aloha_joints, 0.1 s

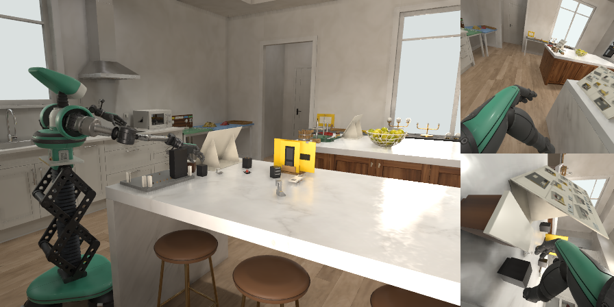R joints 72 52 -80 70 21 -55 16, 654 -479 94, 12 -76 -64, 99 16 0, 72, tips 15 3 125, 24 90 126, 6 90 126, -10 40 66, -21 39 60. L joints -21 77 37 129 76 -50 77, 464 270 286, 32 -69 -65, -91 -41 0, 96, tips 15 12 123, 21 -106 124, 4 -106 125, -13 -107 122, -28 -104 102. Torso joints 351. Base. Camera -506 -2115 519, 65 74 -19, 75 -66 0
[-0.363, 1.350, 0.641, 2.243, 1.333, -0.877, 1.340, 1.00, 0.015, 0.012, 0.123, 0.021, -0.106, 0.124, 0.004, -0.106, 0.125, -0.013, -0.107, 0.122, -0.028, -0.104, 0.102, 1.252, 0.902, -1.392, 1.228, 0.368, -0.960, 0.279, 0.75, 0.015, 0.003, 0.125, 0.024, 0.090, 0.126, 0.006, 0.090, 0.126, -0.010, 0.040, 0.066, -0.021, 0.039, 0.060, 0.351, 0.000, 0.000, 0.000]

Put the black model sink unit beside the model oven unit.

[-0.363, 1.349, 0.641, 2.243, 1.333, -0.878, 1.339, 1.00, 0.015, 0.012, 0.123, 0.021, -0.106, 0.124, 0.004, -0.106, 0.125, -0.013, -0.107, 0.122, -0.028, -0.104, 0.102, 1.217, 0.891, -1.394, 1.137, 0.355, -0.861, 0.280, 0.75, 0.015, 0.003, 0.125, 0.024, 0.090, 0.126, 0.006, 0.090, 0.126, -0.010, 0.040, 0.065, -0.021, 0.039, 0.060, 0.351, 0.000, 0.000, 0.000]
